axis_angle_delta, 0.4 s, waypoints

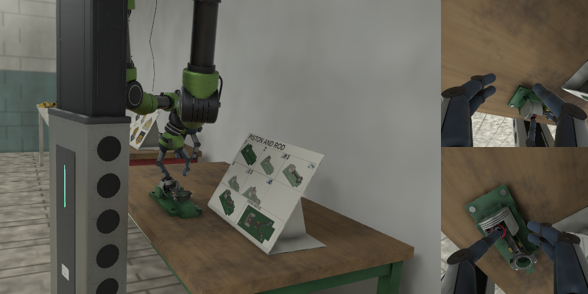R 277 137 106, 18 -8 -98, 78 -59 19, 45, tips 0 -32 146, 12 30 147, -12 30 147. L 417 259 134, -11 -14 -98, 11 -99 13, 62, tips 0 40 146, 12 -39 147, -12 -39 147. Base. Camera -572 -1014 451, 67 73 -17, 74 -67 6

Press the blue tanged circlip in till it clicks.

right position: -0.4 0.3 6.1; rotation: -0.71 -0.66 -0.25 0.3; gripper: 5.3; thumb: 0.0 -0.4 0.0; index: 0.0 0.2 0.0; middle: 0.0 0.2 0.0
left position: -0.2 0.1 0.1; rotation: -0.32 -0.95 0.01 0.1; gripper: 6.2; thumb: 0.0 0.0 0.0; index: 0.0 0.0 0.0; middle: 0.0 -0.1 0.0
base: 0.0 0.0 0.0
